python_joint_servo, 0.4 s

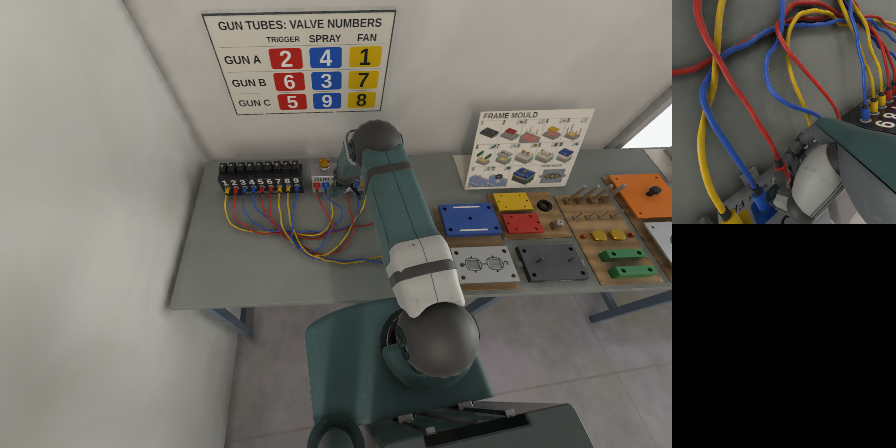R joints -3 74 78 2 -100, 690 -6 44, 47 -57 -67, 11 79 -60, 2, tips 19 34 107, 19 57 110, 6 45 62. Torso joints 832. Base. Head -10 59. Camera 5 161 948, 51 -9 -86, -17 -98 0
arm.servo_j([-0.048, 1.288, 1.367, 0.030, -1.740])
arm.gripper.move(0.002)
arm.move_thumb(0.019, 0.034, 0.107)
arm.move_index(0.019, 0.057, 0.110)
arm.move_middle(0.006, 0.045, 0.062)
torso.move(0.832)
base.move(0.000, 0.000, 0.000)
head.move(-0.174, 1.030)

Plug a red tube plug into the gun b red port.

arm.servo_j([-0.044, 1.309, 1.323, 0.043, -1.730])
arm.gripper.move(0.000)
arm.move_thumb(0.021, 0.057, 0.093)
arm.move_index(0.024, 0.036, 0.094)
arm.move_middle(0.007, 0.045, 0.062)
